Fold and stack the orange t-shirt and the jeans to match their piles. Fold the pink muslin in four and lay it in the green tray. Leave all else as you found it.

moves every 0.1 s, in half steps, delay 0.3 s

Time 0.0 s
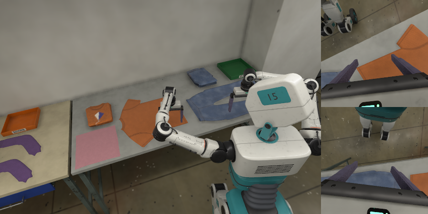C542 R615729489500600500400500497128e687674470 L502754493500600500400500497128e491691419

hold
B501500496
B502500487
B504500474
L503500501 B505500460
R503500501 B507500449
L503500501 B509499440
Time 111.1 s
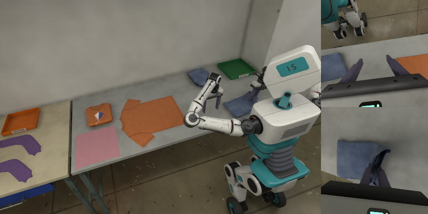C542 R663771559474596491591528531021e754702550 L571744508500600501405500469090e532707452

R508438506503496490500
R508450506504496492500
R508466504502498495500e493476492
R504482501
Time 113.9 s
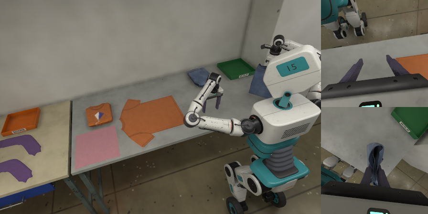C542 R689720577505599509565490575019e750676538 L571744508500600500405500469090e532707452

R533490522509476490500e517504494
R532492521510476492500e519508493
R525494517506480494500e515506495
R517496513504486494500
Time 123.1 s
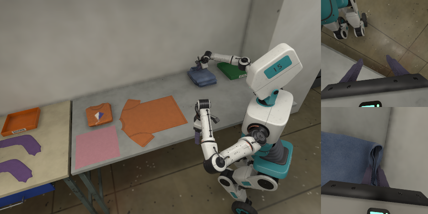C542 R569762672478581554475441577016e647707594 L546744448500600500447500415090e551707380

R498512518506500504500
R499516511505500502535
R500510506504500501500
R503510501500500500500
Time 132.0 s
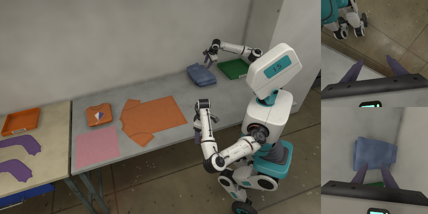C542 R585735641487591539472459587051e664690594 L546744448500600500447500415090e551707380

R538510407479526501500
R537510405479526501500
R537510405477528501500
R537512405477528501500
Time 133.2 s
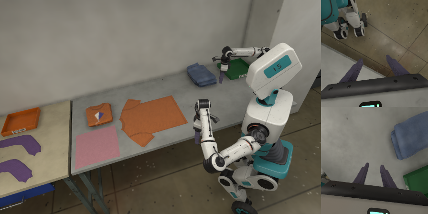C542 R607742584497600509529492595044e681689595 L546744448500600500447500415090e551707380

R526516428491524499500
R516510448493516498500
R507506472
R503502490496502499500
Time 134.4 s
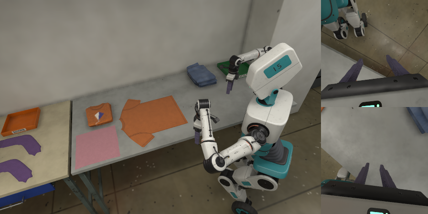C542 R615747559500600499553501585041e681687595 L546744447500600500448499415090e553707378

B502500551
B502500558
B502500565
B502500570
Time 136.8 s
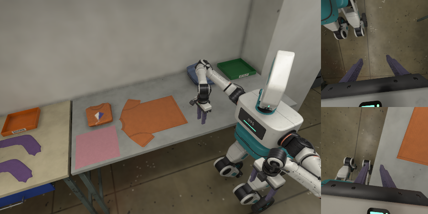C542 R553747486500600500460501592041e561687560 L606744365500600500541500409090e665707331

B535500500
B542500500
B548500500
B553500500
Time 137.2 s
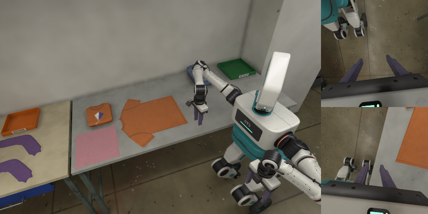C542 R545746482500600499460501592041e554687557 L599744362500600499541500409090e658707328

B558500500
B562500500
B565500500
B568500500
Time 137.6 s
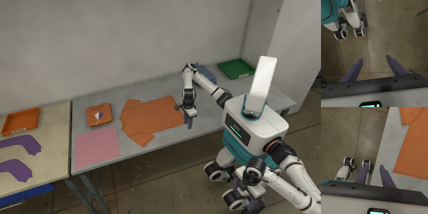C542 R524746473500600499460501592041e529687546 L577744353500600500541500409090e633707317

B570500500
B571500500
B570500500
B569500500
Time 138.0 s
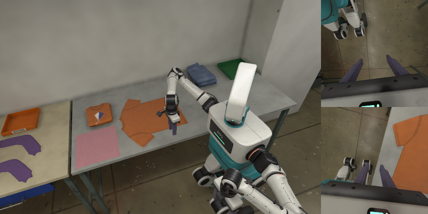C542 R501746463500600499460501592041e509687537 L554744343500600500541500409090e613707308

B567500500
B565501500
B561501500
B557500500
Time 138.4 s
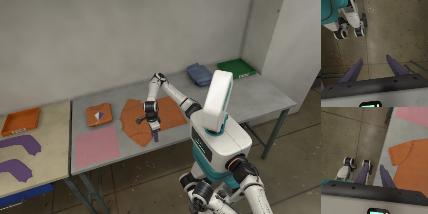C542 R469747449500600499460501592041e474687522 L522744329500600500541500409090e578707293

B552499500
B546500500
B540500500
B533500500
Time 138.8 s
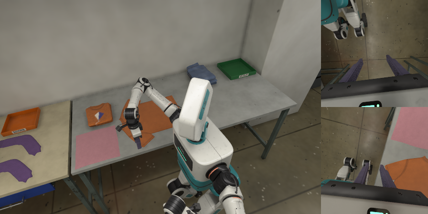C542 R445747438500600500460501592041e451687512 L498744318500600500541500409090e555707283

B525500500
B518500500
B510500500
hold
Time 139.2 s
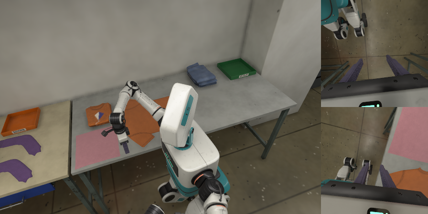C542 R431747432501600500460501592041e439687507 L484744312500600500541500409090e543707278

B500500496
B501500489
B503500482
B503500476
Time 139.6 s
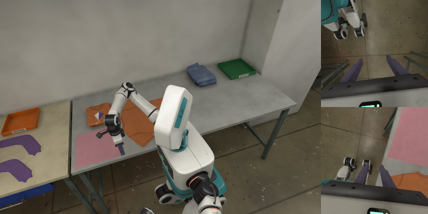C542 R426747430500600499460501592041e435687505 L479744310500600500541500409090e538707276

R501500502 L498500501 B504500470
B504500464
B505500458
B506500453
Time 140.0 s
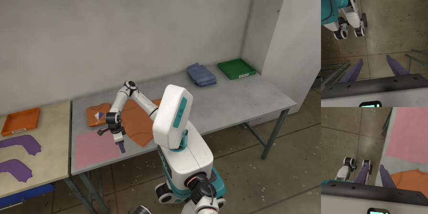C542 R427747436500600499466501594041e441687511 L472744313500600500535500406090e527707275

B506500447
B507499442
B507499438
L498500501 B508500434
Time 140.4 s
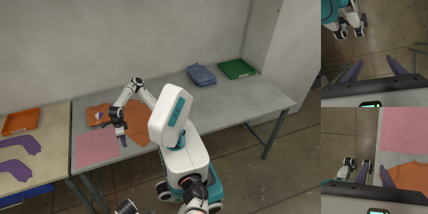C542 R429747448500600499479501598041e454687521 L457744320500600500523500403090e505707275

B508500430
B508499427
R501500502 B508499424
B509499421
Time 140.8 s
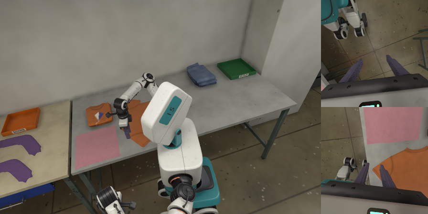C542 R434747465500600499498501600041e474687532 L437744334500600500503500400090e475707281

B510500419
B510500417
B509499416
B509499416
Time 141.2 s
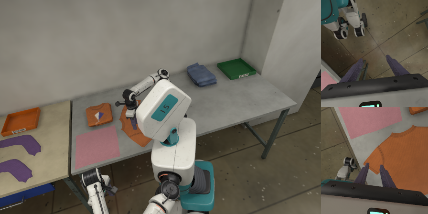C542 R446746484500600499522501598041e500688540 L418744356500600500480500402090e441707295

B510499416
R500500500502502499500 L500500500 B510499416
B510499417
R502500499500500500500 B509500419
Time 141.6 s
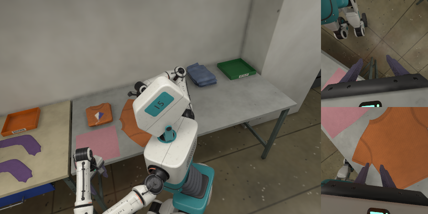C542 R463747501500600499546501589041e530688541 L403744384500600499455499411090e410707320

R500500500 B509500421
B509499423
B508499426
B508499429
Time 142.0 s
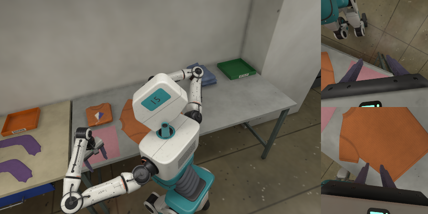C542 R480747512500600500565500576041e551687537 L396744411500600499437499423090e392707342

B508500433
B507500437
B506500442
B506499447
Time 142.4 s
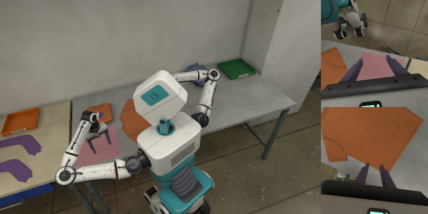C542 R503747519499600500582501557041e580688524 L396744442500600500419499441090e373707380

B506499452
R498500501 B505500457
L499500498 B504500463
B504500469
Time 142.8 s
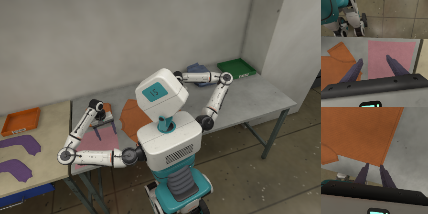C542 R517747520499600500590501544041e592687515 L400744461500600500411499454090e369707400

B503500475
B502500481
B501500488
R498500501 L499500498 B501500494
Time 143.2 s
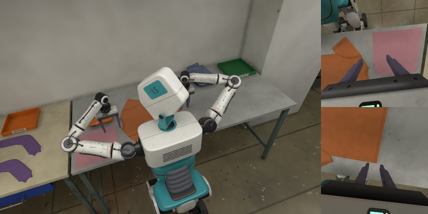C542 R528747520499600500594501533041e602687506 L404744474500600500406499465090e366707417

R498500501
hold
hold
hold
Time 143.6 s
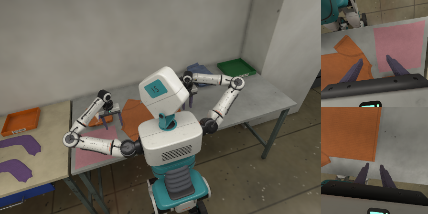C542 R531747519499600500596501529041e605687503 L406744479499600500405499469090e366707423

R499502498 L527502493497500499495
R499504496500500500497 L558506484496500499487
R498508494 L583514478496500499500
R496514495500498500500 L597520475494500496483
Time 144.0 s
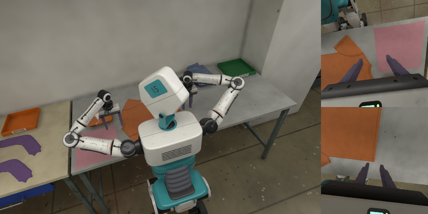C542 R531747519500600500596500529041e605687503 L407744479500600500405500469090e366706424

R496522495 L598528472492500496500
R496530495 L593534474492500496492
R496536495 L583538478492500494500e519484550
R498540494 L574542481492500494492
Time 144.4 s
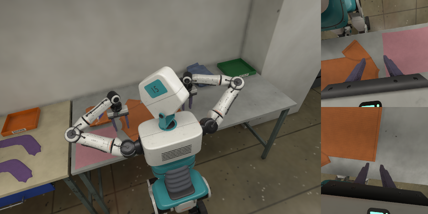C542 R531749518500600500595500530039e604688504 L425747474501600496405499469068e369702434

R499542496500498500500 L564548484492500494500
R499546498500498500497 L554552486492500494491
R497550499 L543552489492498496500
R497554499 L533556493492500496500
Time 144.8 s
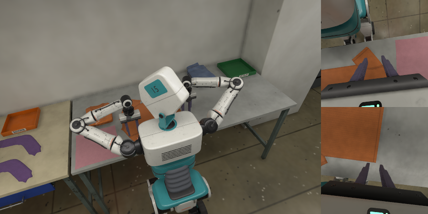C542 R530757517500600500595500530038e604691505 L443756469502599490405499469052e374700446

R499560498e497514510 L524562496
R500566500e495514510 L516566497
R500558500 L510556499499500498500
R500544500 L504540501
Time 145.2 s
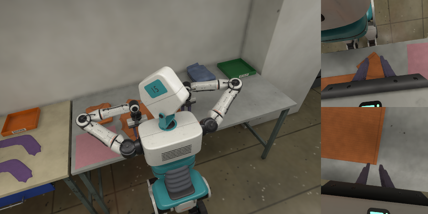C542 R530769517500600500595500531035e604694508 L451769467505599484405499469043e377705455

R500524500 L501522502
hold
L500500500502500499497
hold
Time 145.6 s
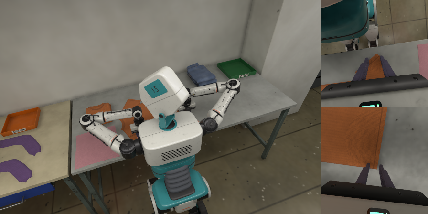C542 R530780517500600500595500531035e603697510 L453779466505598483405500469043e377710457

hold
hold
hold
L499502498
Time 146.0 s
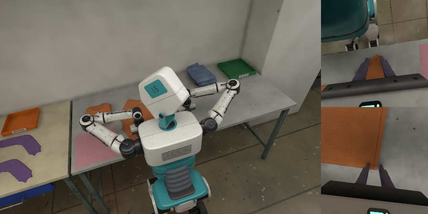C542 R530780517500600500595500531035e603697510 L453780466506598484405500469040e377710457

R500502500 L499504498
R500504500 L500504500
L500506500
R500502500 L501506497
R500504500 L501508497
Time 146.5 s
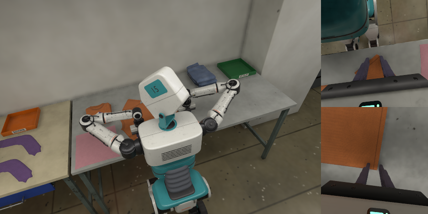C542 R530780517500600500595500531035e603697510 L453780466506599484405500469040e377710457

hold
R500504500 L499506498498500501500
hold
hold
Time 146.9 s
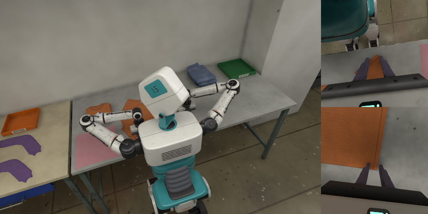C542 R530781517500600500595500531035e603697510 L453780466506599484405500469040e377710457

hold
R500504500499500498495 L499506498498500501496
R499504498
R497504499500500500490 L500506500498500501490
R496504499
R495504498499500498485 L499506498498500501490
R497504497
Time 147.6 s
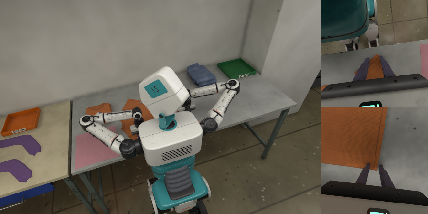C542 R530781517500600500595500531035e603697510 L453780466506599484405500469040e377710457

R497504497500500500495 L499506498500500500492
R495506498
R495504498499500498495 L499506498498500501493
R495504498
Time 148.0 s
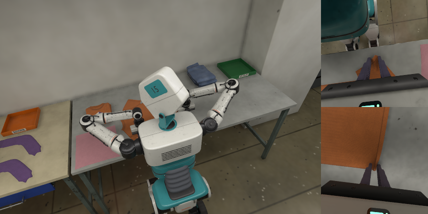C542 R529781516500600500595500531020e602697511 L453780466506599484405500468026e377710457

R497506499498500501497 L499506498498500501496
R495506498
L499508498499500503495
R495506498
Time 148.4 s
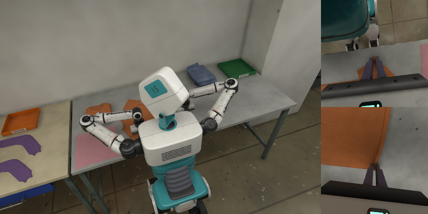C542 R528781516500600500595499531010e601696511 L453780466506599484405501468012e377710457

hold
R497504499
hold
R498506501
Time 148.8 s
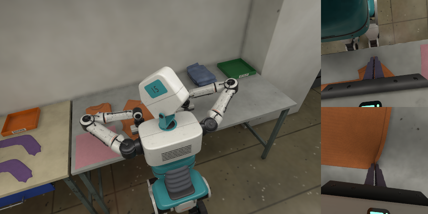C542 R527781516500600500595500531005e600696512 L454780466505599484405500468004e377710458

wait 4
R500498500497500499500 L496492499
R498490501 L494474502
R497480503495500498500 L494456508
R498472505493500498500 L496444512499500498500
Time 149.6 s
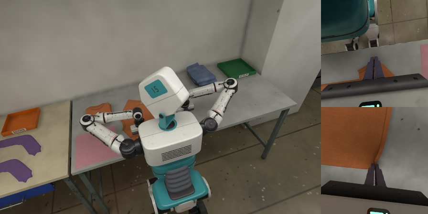C542 R527781516500600500595500531005e600696512 L454780466505599484405500468004e377710457

R498472507493500498500 L494440519
R497476510492500496500 L491444524
R496478512492500496500 L490448531
R494478515493500498500 L488450538498500501500
